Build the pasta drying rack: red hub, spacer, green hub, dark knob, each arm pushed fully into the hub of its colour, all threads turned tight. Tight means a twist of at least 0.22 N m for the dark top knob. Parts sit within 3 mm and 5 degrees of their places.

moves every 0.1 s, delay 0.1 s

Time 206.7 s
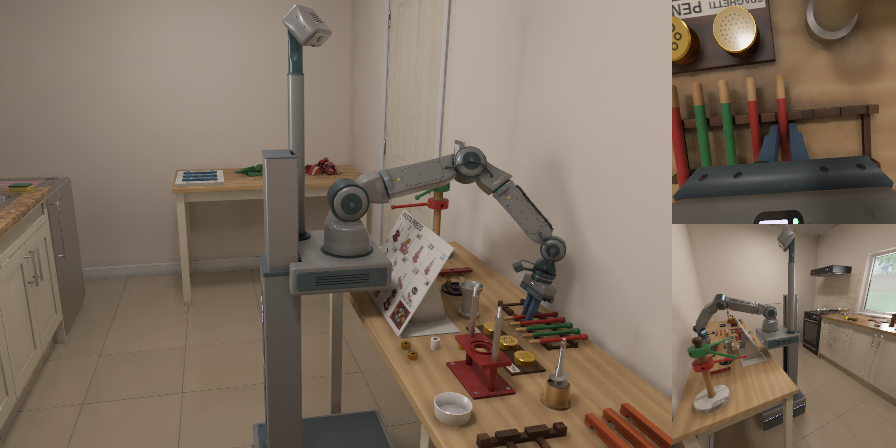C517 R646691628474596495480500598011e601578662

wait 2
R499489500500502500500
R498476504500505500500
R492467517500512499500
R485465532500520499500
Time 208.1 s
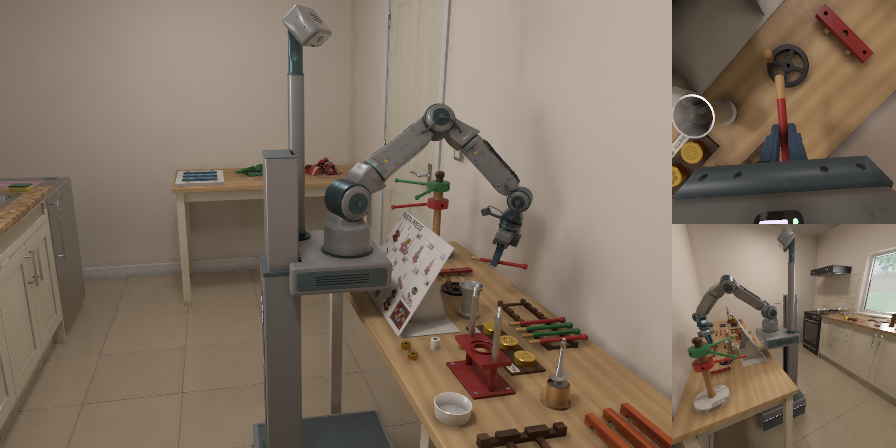C517 R629660672478597513552501585011e578547687

R479480567500524501500
R480482568500523501500
R481484569500522500500
R482485568501521500500
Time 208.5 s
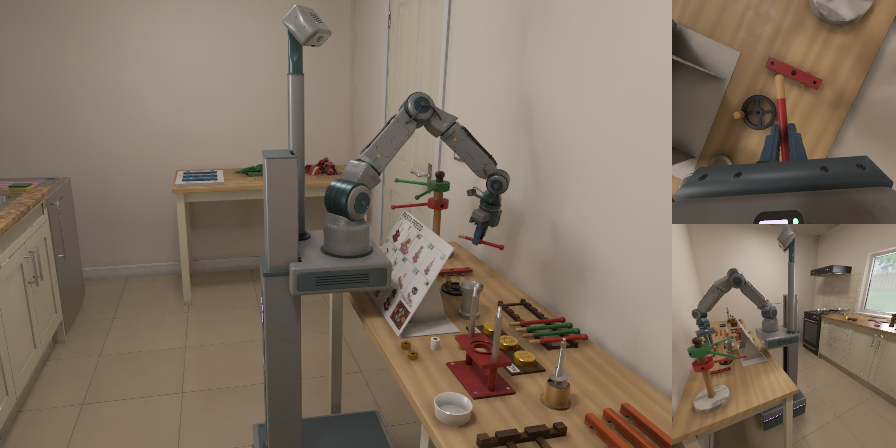C517 R620651704484597520580501560011e559539701

R483486569501520500500e467496523
R483487569501519500500e468500524
R485489569500518500500e471504524
R487490565501516500500e476506521
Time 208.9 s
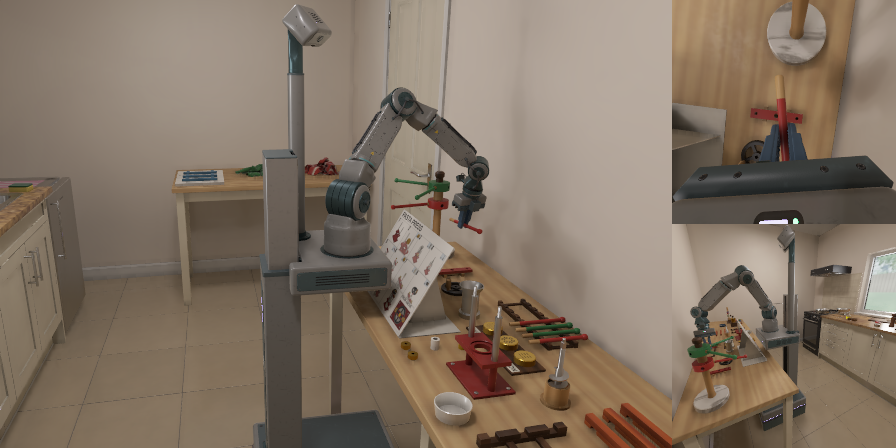C517 R614646729490597524592500539011e549538708

R490491552501511500500
R493492536501507500500
R497495518
hold
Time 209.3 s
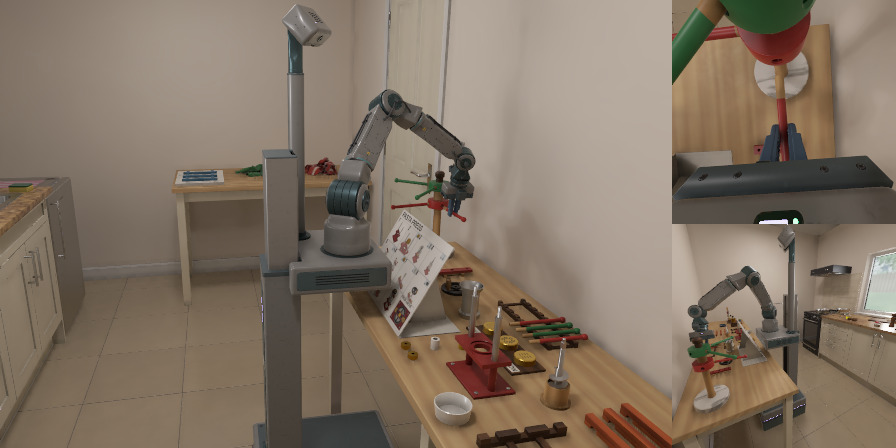C517 R610642751494596526597500522011e542540715

R500500500
hold
R500500499
R499499495
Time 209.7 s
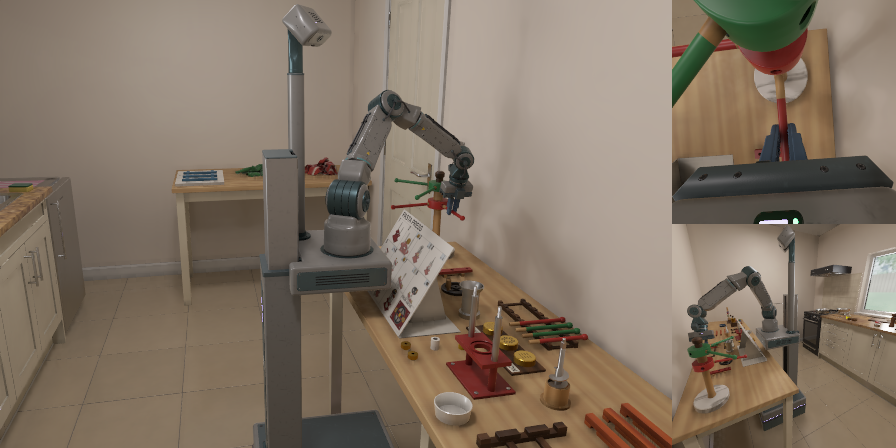C517 R610642752494596526598500522011e541540716

R498499490
R499499491
hold
hold
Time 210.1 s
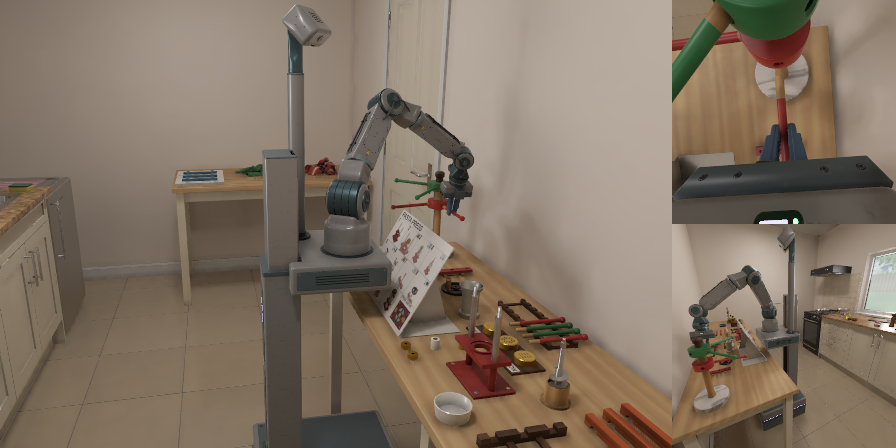C517 R610641749494596526598500521011e541539714

hold
R500500505500499500500
R500500509500498500500
R499500510
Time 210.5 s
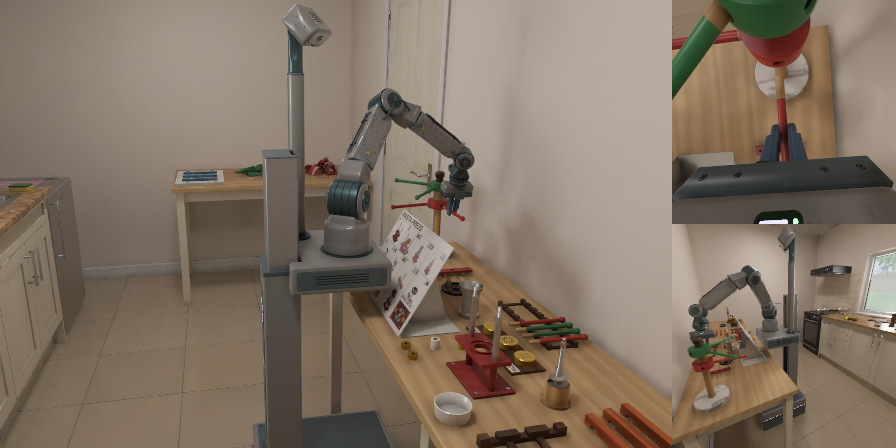C517 R610641750494596526598500522011e541539715

R498500508
R498500506
R499500505
R499500506
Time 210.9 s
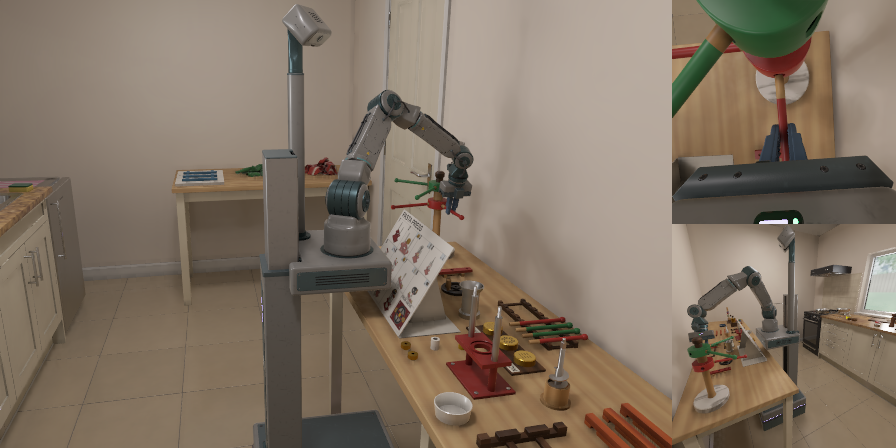C517 R609642754493596526597500523011e541540716

R498500507
R498500508
R498500509
R498500508
